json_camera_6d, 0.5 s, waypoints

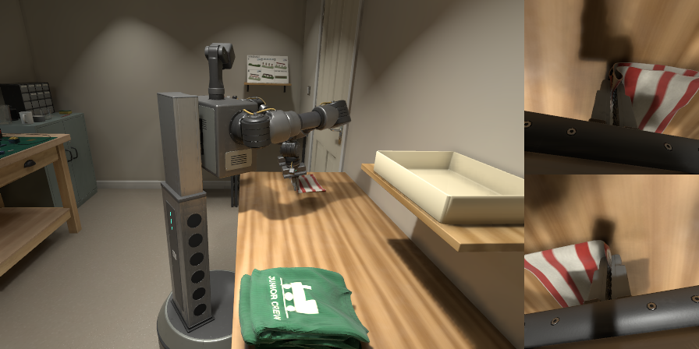R 171 66 1433, 17 89 43, -98 19 0, 3. L 160 11 1585, 18 95 27, 98 -19 0, 6. Base. Camera 566, 2 -94 -34
{"right": {"position": [0.171, 0.066, 1.433], "rotation": [0.082, 0.419, -0.904, -0.982, 0.191, 0.000], "gripper": 0.003}, "left": {"position": [0.160, 0.011, 1.585], "rotation": [-0.046, -0.262, 0.964, 0.982, -0.187, -0.004], "gripper": 0.006}, "base": [0.000, 0.000, 0.000]}

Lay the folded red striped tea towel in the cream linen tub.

{"right": {"position": [0.182, 0.027, 1.420], "rotation": [0.077, 0.418, -0.905, -0.983, 0.185, 0.001], "gripper": 0.000}, "left": {"position": [0.172, -0.029, 1.572], "rotation": [-0.047, -0.263, 0.964, 0.983, -0.182, -0.002], "gripper": 0.006}, "base": [0.000, 0.000, 0.000]}
